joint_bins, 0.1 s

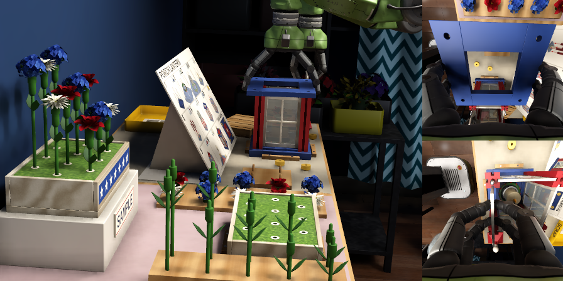R joints -26 0 66 43 125 142 150, 504 8 195, -1 0 -100, 100 0 -1, 0, tips 19 -6 145, 18 7 146, -18 7 146, -18 -6 145. L joints 6 7 77 21 132 132 -55, 577 252 224, 1 0 -100, 100 -1 1, 126, tips 18 83 141, 18 -83 140, -18 -83 140, -18 83 140. Torso joints 834. Base. Camera 608 1901 537, 8 -96 -26, -100 -9 3

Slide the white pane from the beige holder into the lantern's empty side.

128 129 120 132 133 121 133 0 128 128 128 128 128 128 128 128 128 128 128 128 128 128 128 128 128 128 128 255 128 128 128 128 128 128 128 128 128 128 128 128 128 128 128 128
